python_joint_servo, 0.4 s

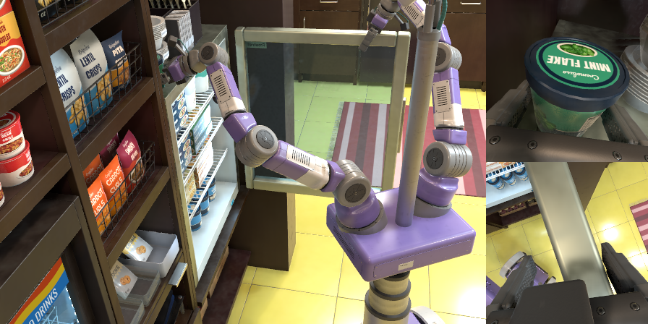R joints -5 29 21 40 -18 93 -35, 542 -143 718, 35 31 -89, 75 -66 6, 94. L joints 89 40 123 68 59 -77 41, 390 677 791, 48 81 -34, 86 -51 0, 94. Torso joints 247. Camera -1139 789 1437, 81 -20 -55, -28 -96 -6
right.servo_j([-0.083, 0.509, 0.367, 0.704, -0.320, 1.621, -0.616])
right.gripper.move(0.094)
left.servo_j([1.559, 0.705, 2.140, 1.194, 1.034, -1.352, 0.716])
left.gripper.move(0.094)
torso.move(0.247)

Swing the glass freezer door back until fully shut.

right.servo_j([-0.100, 0.502, 0.386, 0.726, -0.275, 1.642, -0.568])
left.servo_j([1.599, 0.705, 2.169, 1.253, 1.035, -1.380, 0.751])
